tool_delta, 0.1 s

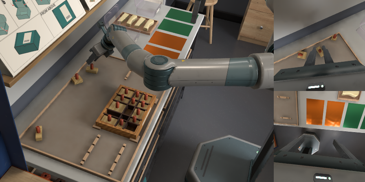R 359 692 1378, 0 100 0, 41 0 91, 128. L -145 872 1185, -45 82 36, 63 0 78, 29. Base. Camera 953, 5 66 75, 100 -8 0

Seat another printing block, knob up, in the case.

R500500500500500500500 L495500507 B500500500
